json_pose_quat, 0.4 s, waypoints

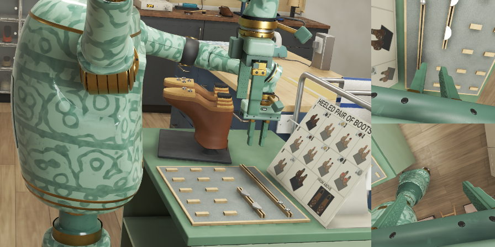R 319 -352 432, 0 0 -100, 0 -100 0, 110. L 488 248 162, -1 1 -100, -99 -10 1, 25. Base. Camera 84 -1454 702, 11 95 -28, 99 -8 10
{"right": {"position": [0.319, -0.352, 0.432], "rotation": [0.000, 1.000, 0.001, 0.000], "gripper": 0.110}, "left": {"position": [0.488, 0.248, 0.162], "rotation": [0.002, 0.742, -0.670, -0.007], "gripper": 0.025}, "base": [0.000, 0.000, 0.000]}

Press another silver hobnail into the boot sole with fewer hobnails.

{"left": {"position": [0.556, 0.131, 0.067], "rotation": [-0.001, 0.772, -0.636, -0.005]}}
